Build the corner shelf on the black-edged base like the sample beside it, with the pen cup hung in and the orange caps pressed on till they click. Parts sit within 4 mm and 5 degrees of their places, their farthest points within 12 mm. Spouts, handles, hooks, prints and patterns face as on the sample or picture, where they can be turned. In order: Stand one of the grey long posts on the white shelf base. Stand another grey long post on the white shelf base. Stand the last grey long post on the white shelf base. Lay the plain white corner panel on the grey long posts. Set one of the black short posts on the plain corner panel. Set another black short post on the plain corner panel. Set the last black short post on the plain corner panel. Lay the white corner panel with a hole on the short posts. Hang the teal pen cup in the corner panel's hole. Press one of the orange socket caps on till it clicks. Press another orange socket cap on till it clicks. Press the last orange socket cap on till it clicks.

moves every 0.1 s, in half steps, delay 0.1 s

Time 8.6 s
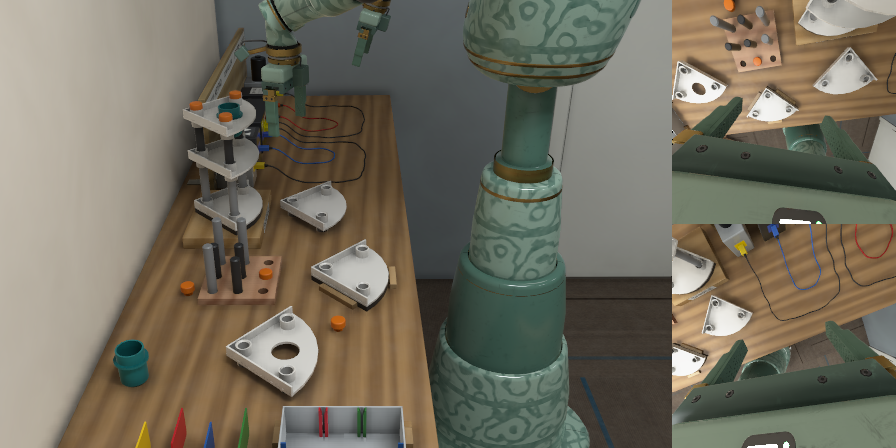C529 R511628709473596506521500598110e597574719 L473629595500600500539500592110e511547540

Re497528510 L500498500e493518488
Re497528510 Le493518488
Re495528510 Le493518488
Re495530512 Le493520488
Re493530512 Le493520488
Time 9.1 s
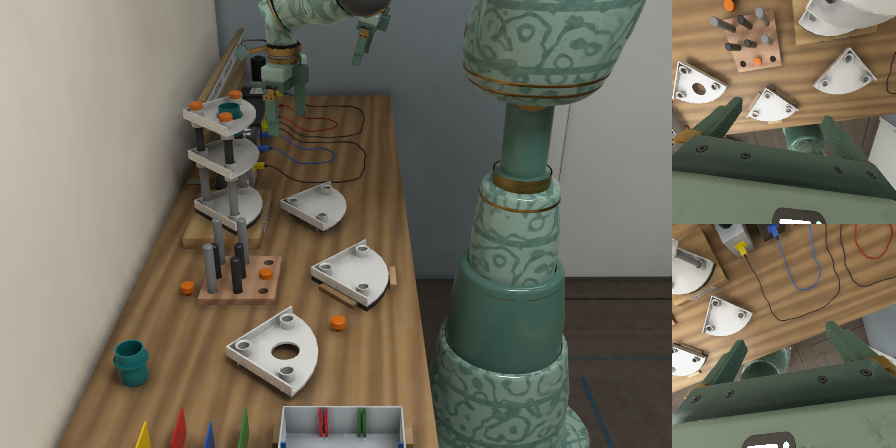C529 R511628709473596506521500598110e596583723 L473629595500600500539500592110e509553536

Re493530512 Le493520490
Re493528512 L500498500e493520490
Re491528513 Le493520490
Re491528513 Le493518490
Re489526515 Le494518492
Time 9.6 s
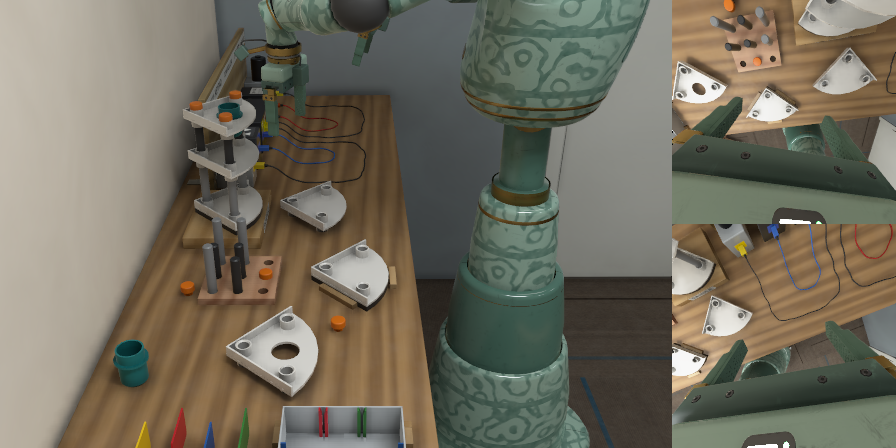C529 R511628709473596506521500598110e594589726 L473629595500600500539500592110e508557534

Re489526515 Le494520492
R500498502e487526515 Le494520492
Re487524515 L500498500e494520492
Re487522515 Le494520494
Re487520515 Le494518494
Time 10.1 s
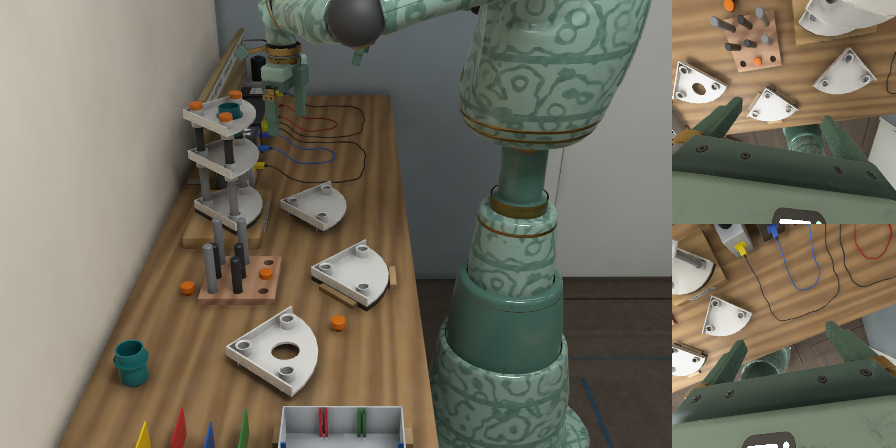C529 R511628709473596505521500598110e591596729 L473629595500600500539500592110e506562532

Re487520517 Le494518494
Re485518517 Le494520494
Re485516517 Le494518494
R500500500500500500500e485516517 Le494518496
Re485516517 Le494518496
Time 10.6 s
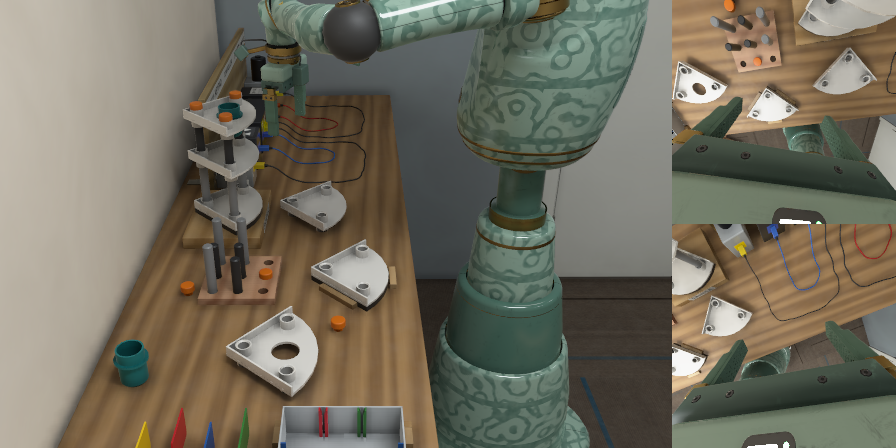C529 R511628709474596505521500598110e587601734 L473629595500600500539500592110e505567530

Re485514517 Le494518496
Re485512517 Le494518496
Re485510517 Le494518496
Re485510517 Le494518496
Re485510515 Le494518498
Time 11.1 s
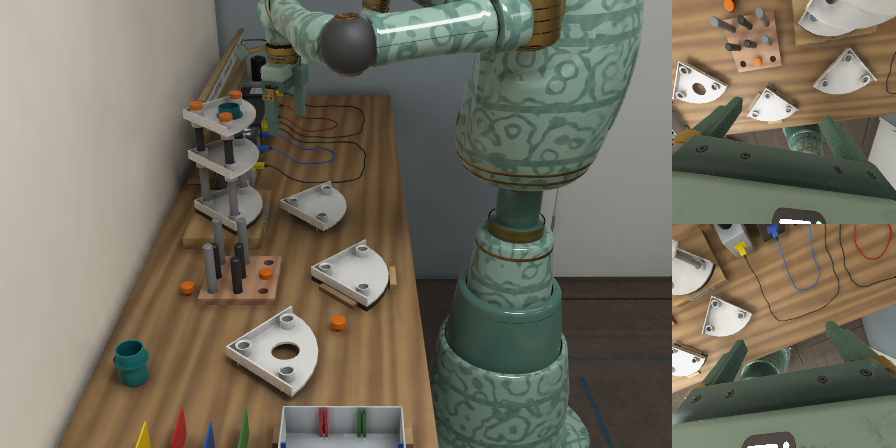C529 R511628709473596505521500598110e583605738 L473629595500600500539500592110e503572529

R500500500500500500500e487510513 Le494518498
Re487510513 L502500502e496516498
Re487510513 Le496516498
Re487510513 Le496516498
Re489508511 Le496514498
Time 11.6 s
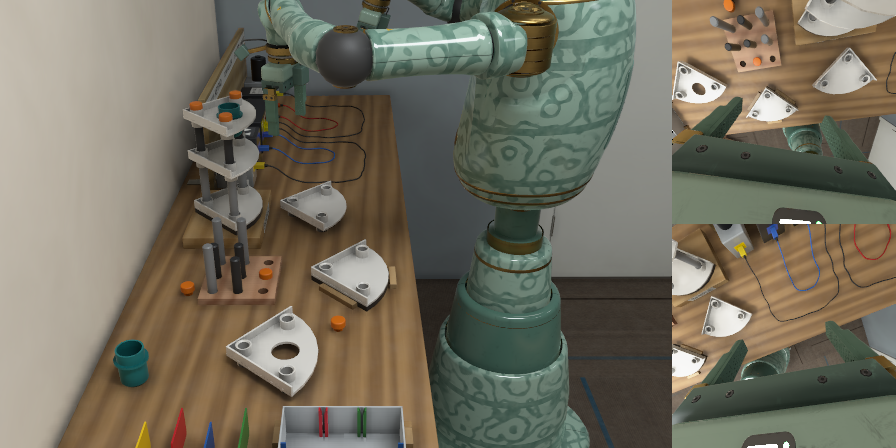C529 R511628709473596506521500598110e579607742 L473629595500600500539500592110e502577528

Re490506509 Le496512498
Re492506506 Le498512498
Re492506506 Le498510498
Re492506506 Le498508498
Re494506504 Le498508498
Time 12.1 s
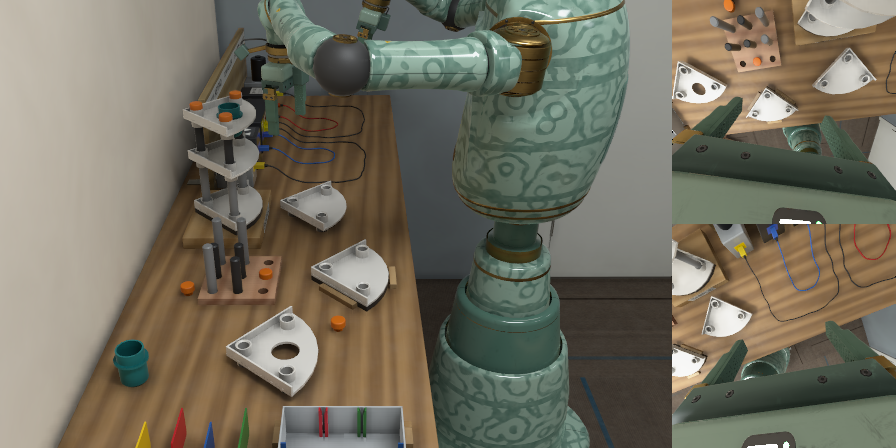C529 R511628709473596505521500598110e577609744 L473629595500600500539500592110e501580528

R500500500e496504504 Le498508498
Re496504504 Le498506498
R502502500
Re498504502 L500502500e500504498
R500500500
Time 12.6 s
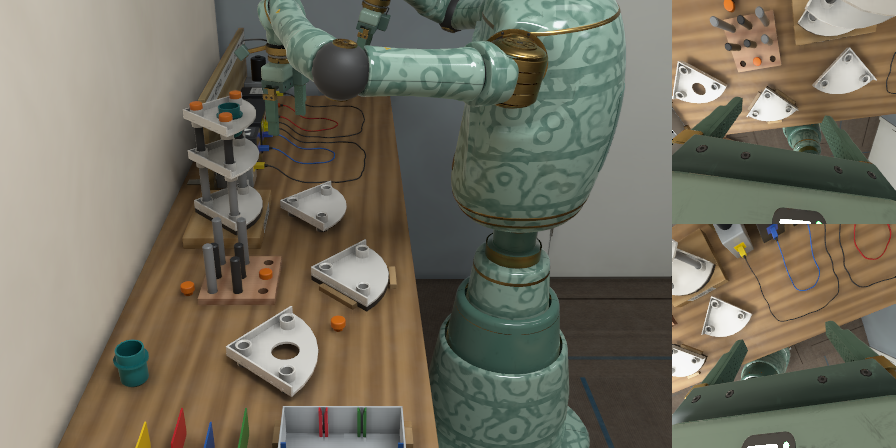C529 R511628709474596505521500598110e575610745 L473629595500600500539500592110e500581528

hold
hold
hold
L494512496502500500460
L484526493502500500460
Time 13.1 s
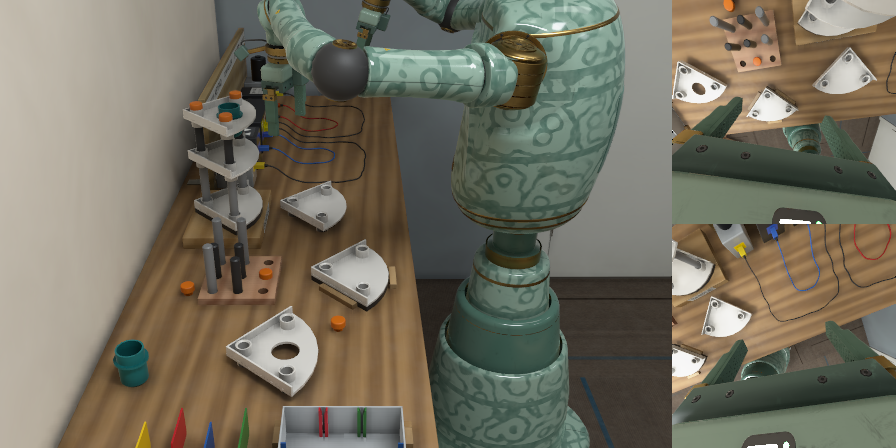C529 R511628709474596505521500598110e575610746 L473630595500600500539500592110e500582528

L467548488500500500460
L451568483500500500460
L443582479
L439588477
L439590477
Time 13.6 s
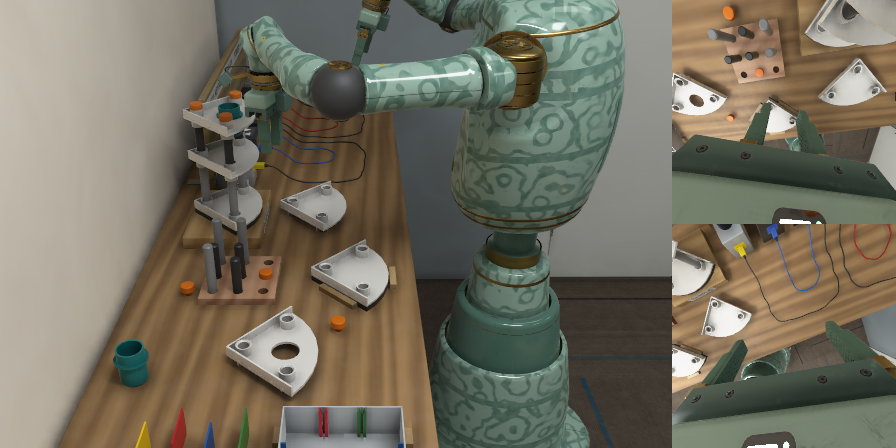C529 R511628709474596505521500598110e575610746 L461646591501600500539499592036e499595530

L441590479
L445588481
L451582483500498502500
L467562488
L484540493
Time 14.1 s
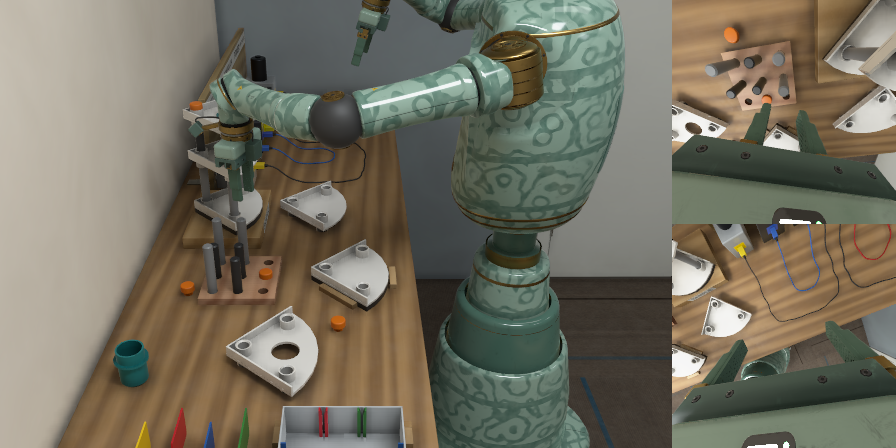C529 R511628709474596505521500598110e575610746 L447669586501600501538499593036e498607536

L494518498
hold
hold
hold
L502510504500500502500
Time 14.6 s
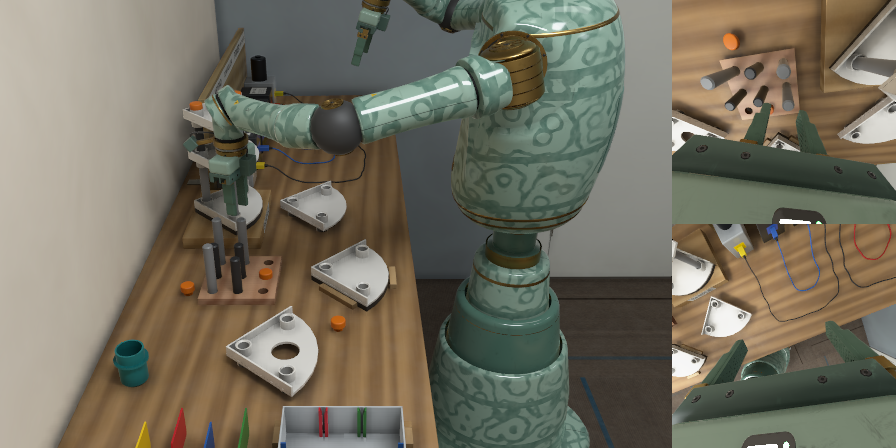C529 R511628709474596505521500598110e575610746 L445672585501600501538499593036e499609537

L504522506
L504540508
L504558508498500500500
L504570506
L502574502
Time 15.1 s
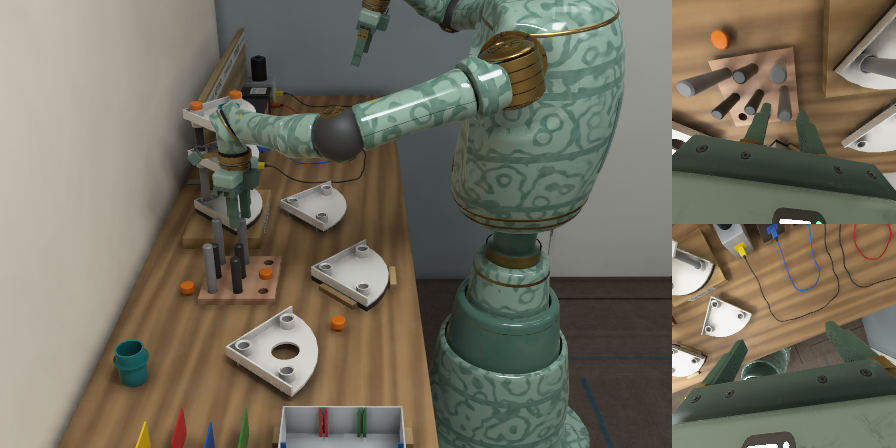C529 R511628709474596505521500598110e575610746 L446683587500600500538500592036e499613539

L500568500
L502562500
L502544500
L500528498
L500512500
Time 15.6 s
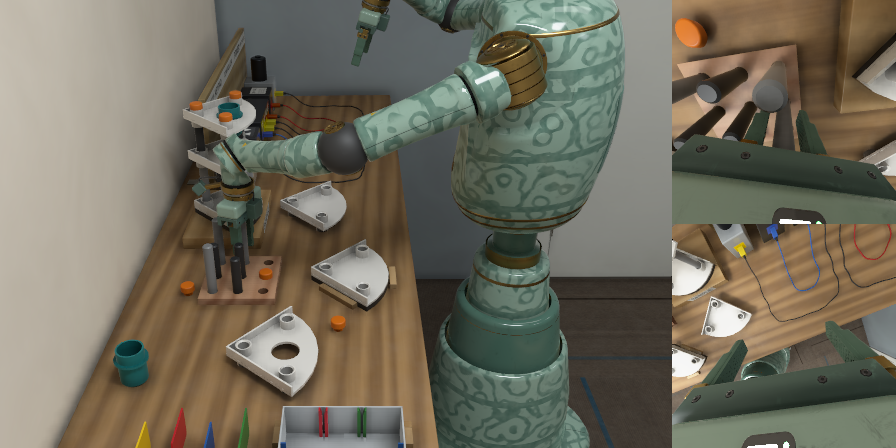C529 R511628709474596505521500598110e575610746 L446698587500600500538500592036e501622545

hold
hold
L500498498500500502463
hold
L502500500500500500500
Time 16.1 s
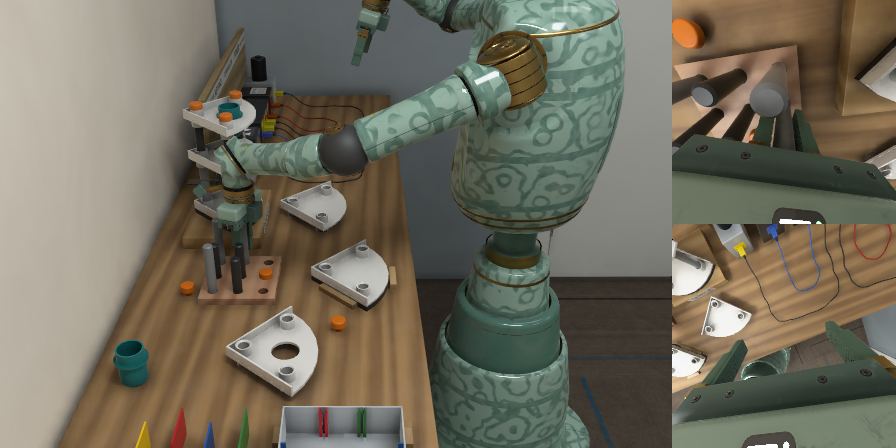C529 R511628709474596505521500598110e575610746 L446699587499600500538501592019e501622545

hold
hold
hold
L500486500
L502470500
L508450496
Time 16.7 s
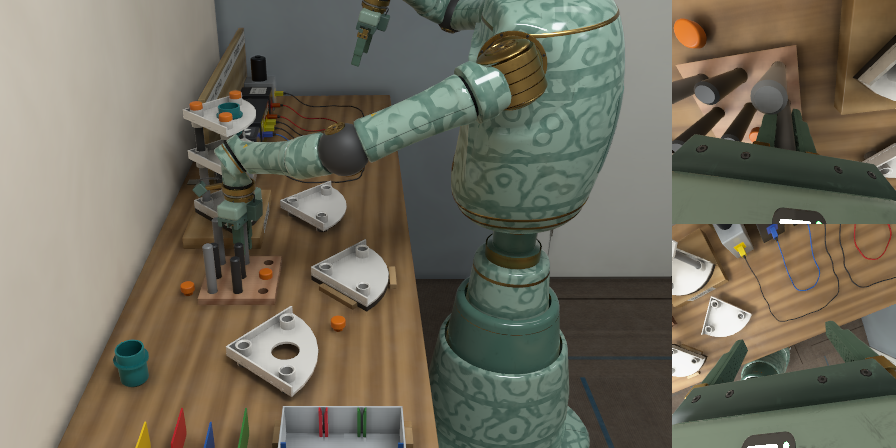C529 R511628709474596505521500598110e575610746 L446698587499600500538501592019e501622545

L519440489
L549446477
L576460466
L592474457
L598484455
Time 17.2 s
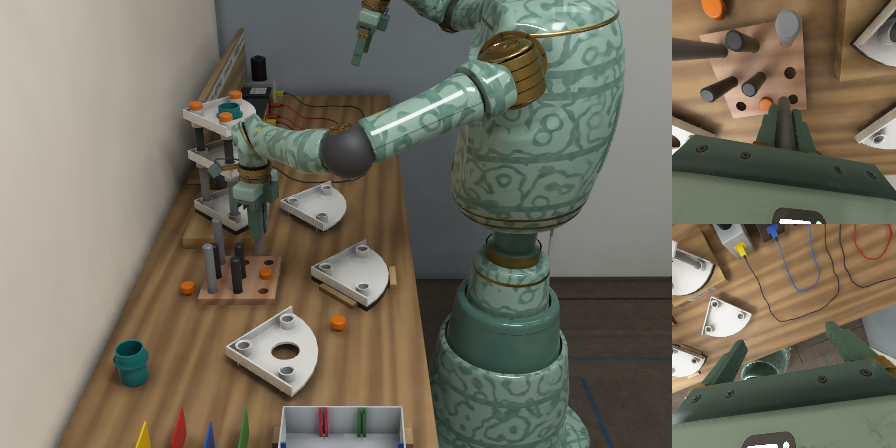C529 R511628709474596505521500598110e575610746 L458685582498600500538501592019e503616529

L600492455
L598494455
L600494453
L600494453
L600496455
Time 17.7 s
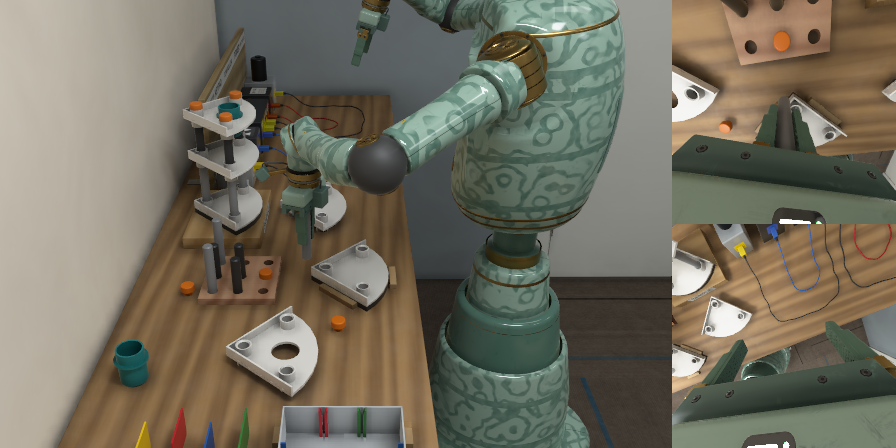C529 R511628709474596505521500598110e575610746 L486683568499600500538500592019e517612504

L600498455
L594502457
L584508461
L559512473
L533514484
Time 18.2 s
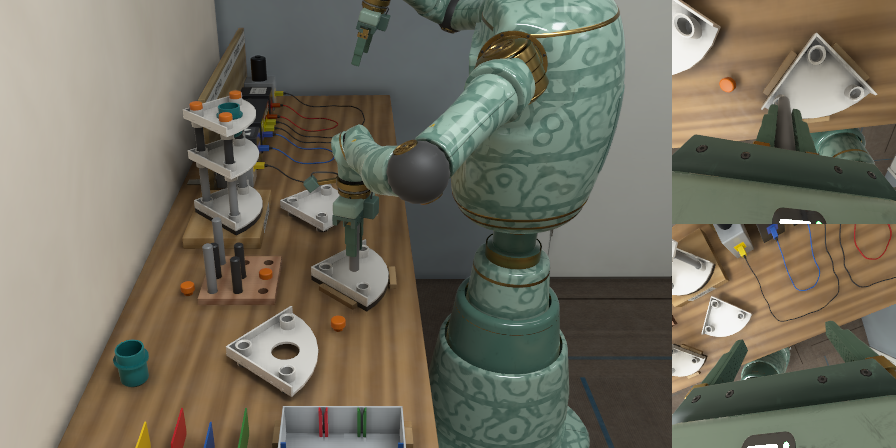C529 R511628709474596505521500598110e575610746 L508684558499600500538500592019e530609492

L516510493
hold
hold
L500500500
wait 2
L502510498
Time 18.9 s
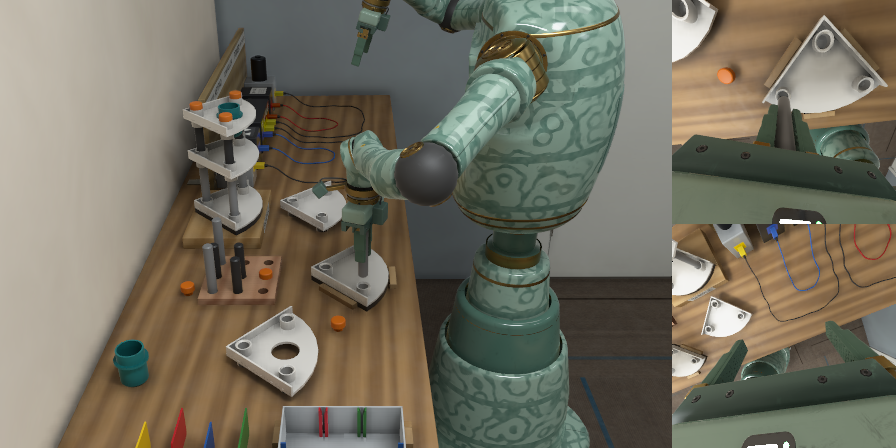C529 R511628709474596505521500598110e575610746 L510685557500600500538500593019e531609491

L502520498498500500500
L502526498
L500526500
L500526498
L500524498
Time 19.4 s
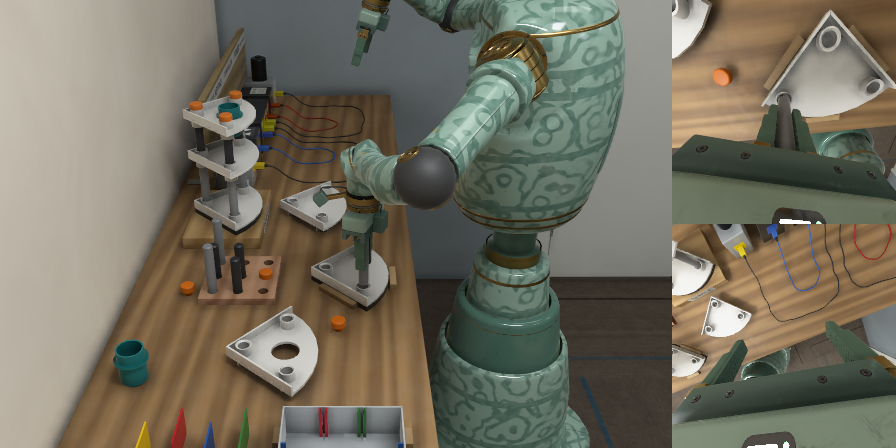C529 R511628709474596505521500598110e575610746 L510690557500600499538501593019e531611492

L500524498
L502530498
L502534498500500500500e494508504
L502532498500500500521
L502528496
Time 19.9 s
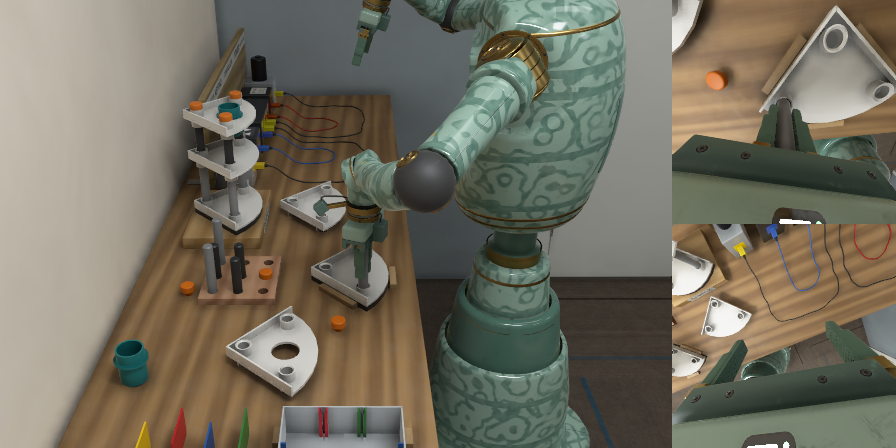C529 R512628709474596505521500598110e575610746 L510695557499600500538501592024e530613493

L502526496
hold
hold
L502514496
L502498496
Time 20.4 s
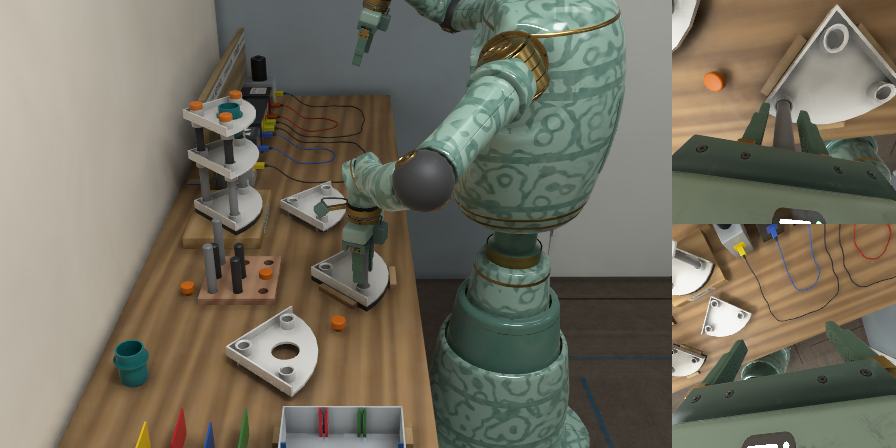C529 R512628709473596505521500598110e575610746 L510696557499600500538500592040e530613493

L500464496
L500426500
L502404502
L500398502
L494396500500496498500
